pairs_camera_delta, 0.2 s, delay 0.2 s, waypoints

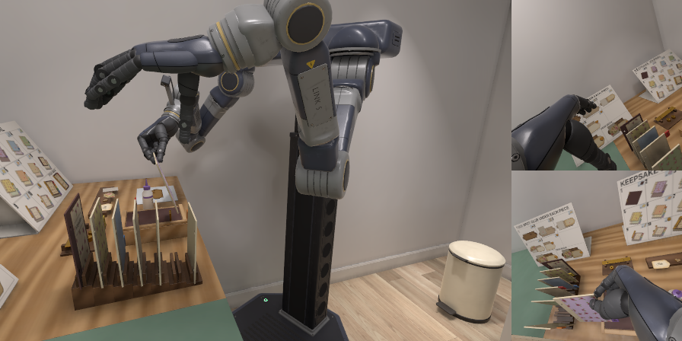R -250 -30 728, 33 77 -54, -94 34 -8, 0, tips 15 42 124, 16 53 126, 6 45 63, -10 43 56, -22 42 50. L -152 -73 398, -48 79 38, 87 40 27, 96, tips 15 12 123, 21 -106 124, 4 -106 125, -13 -107 122, -28 -104 102. Base. Camera 371, 2 -97 -25

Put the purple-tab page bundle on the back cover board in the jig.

R: position x=-27 y=+3 z=+18 rotation rx=+7.7 ry=+5.1 rz=-14.6 thumb thumb_x=+4 thumb_y=+23 thumb_z=-11 index index_x=+5 index_y=-23 index_z=-11 middle middle_x=+0 middle_y=+0 middle_z=+0 ring ring_x=+0 ring_y=+0 ring_z=+0 little little_x=+1 little_y=-1 little_z=+1 | L: position x=+0 y=+1 z=+0 rotation rx=+0.3 ry=+0.6 rz=-0.2 | base forward=+0 left=+0 turn_left=+0.0
